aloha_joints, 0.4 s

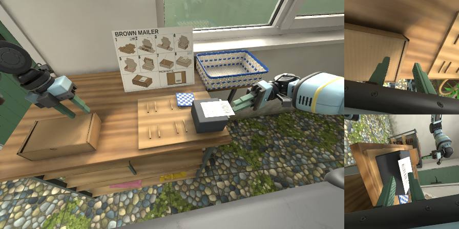R joints 107 59 -101 65 -11 87 -21, 515 -324 92, -15 96 -24, 1 24 97, 26. L joints 108 47 -70 90 94 -91 42, 563 252 121, -2 -26 -96, 1 -96 26, 48. Torso joints 361. Base. Head -10 50. Camera 205 -14 477, 63 -11 -77, -18 -98 0
[1.891, 0.829, -1.230, 1.563, 1.639, -1.592, 0.730, 0.43, 1.868, 1.031, -1.762, 1.132, -0.186, 1.525, -0.360, 0.24, 0.361, 0.000, 0.000, 0.000, -0.179, 0.881]

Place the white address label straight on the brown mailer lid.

[1.892, 0.829, -1.229, 1.564, 1.639, -1.593, 0.730, 0.43, 1.900, 1.020, -1.807, 1.180, -0.162, 1.468, -0.360, 0.24, 0.360, 0.000, 0.000, 0.000, -0.177, 0.878]
